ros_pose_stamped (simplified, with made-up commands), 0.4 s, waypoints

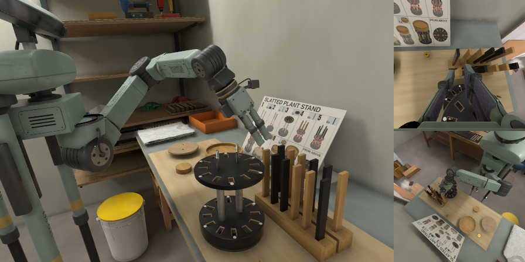R 710 -171 1049, 49 -15 -86, -1 -98 17, 21. Base. Camera 398 -700 1272, 23 92 -31, 96 -27 -9
pose: {position: {x: 0.7099, y: -0.1713, z: 1.0490}, orientation: {x: 0.963, y: 0.019, z: 0.254, w: 0.085}}
gripper: {position: 0.0206}
base: {forward: 0.0000, left: 0.0000, turn_left: 0.000}

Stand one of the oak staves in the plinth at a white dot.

pose: {position: {x: 0.7215, y: -0.1823, z: 1.0452}, orientation: {x: 0.951, y: 0.046, z: 0.306, w: -0.008}}
base: {forward: 0.0000, left: 0.0001, turn_left: 0.000}
